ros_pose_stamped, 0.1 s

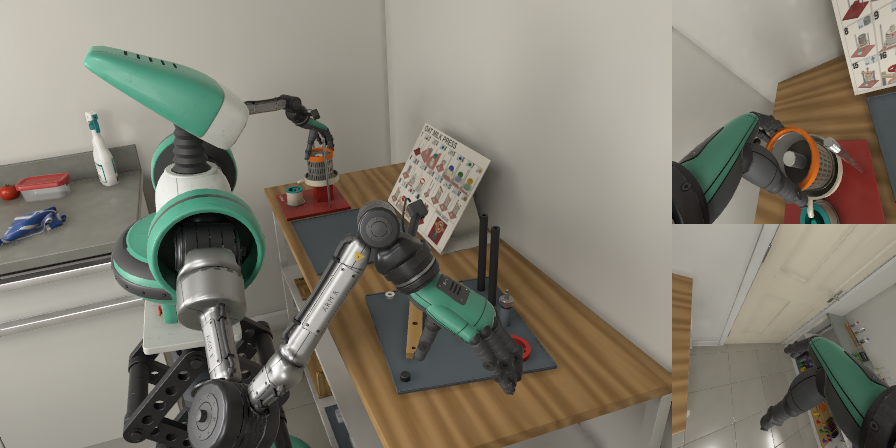R 334 -560 326, -1 0 -100, 77 -64 0, 96, tips 15 -12 123, 21 106 124, 4 106 125, -13 107 122, -28 104 102. L 464 735 189, -2 2 -100, -87 -49 1, 96, tips 15 14 123, 21 -101 125, 4 -101 126, -13 -95 121, -28 -94 108. Base. Camera 58 -1062 816, 21 87 -44, 96 -28 -8
right_pose: {position: {x: 0.3341, y: -0.5603, z: 0.3260}, orientation: {x: -0.905, y: -0.425, z: 0.003, w: 0.001}}
right_gripper: {position: 0.0960}
right_thumb: {thumb_x: 0.0150, thumb_y: -0.0120, thumb_z: 0.1231}
right_index: {index_x: 0.0211, index_y: 0.1057, index_z: 0.1242}
right_middle: {middle_x: 0.0040, middle_y: 0.1063, middle_z: 0.1253}
right_ring: {ring_x: -0.0125, ring_y: 0.1067, ring_z: 0.1216}
right_little: {little_x: -0.0281, little_y: 0.1044, little_z: 0.1022}
left_pose: {position: {x: 0.4640, y: 0.7347, z: 0.1886}, orientation: {x: -0.863, y: 0.505, z: 0.015, w: 0.001}}
left_gripper: {position: 0.0960}
left_thumb: {thumb_x: 0.0148, thumb_y: 0.0136, thumb_z: 0.1225}
left_index: {index_x: 0.0213, index_y: -0.1013, index_z: 0.1247}
left_middle: {middle_x: 0.0037, middle_y: -0.1006, middle_z: 0.1256}
left_ring: {ring_x: -0.0126, ring_y: -0.0948, ring_z: 0.1213}
left_little: {little_x: -0.0278, little_y: -0.0938, little_z: 0.1075}
base: {forward: 0.0000, left: 0.0000, turn_left: 0.000}

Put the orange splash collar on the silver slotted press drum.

right_pose: {position: {x: 0.3341, y: -0.5606, z: 0.3260}, orientation: {x: -0.905, y: -0.425, z: 0.003, w: 0.001}}
left_pose: {position: {x: 0.4642, y: 0.7348, z: 0.2003}, orientation: {x: -0.863, y: 0.505, z: 0.015, w: 0.002}}
left_thumb: {thumb_x: 0.0148, thumb_y: 0.0176, thumb_z: 0.1200}
left_index: {index_x: 0.0213, index_y: -0.1073, index_z: 0.1232}
left_middle: {middle_x: 0.0037, middle_y: -0.1066, middle_z: 0.1246}
left_ring: {ring_x: -0.0126, ring_y: -0.1019, ring_z: 0.1213}
left_little: {little_x: -0.0278, little_y: -0.0998, little_z: 0.1050}
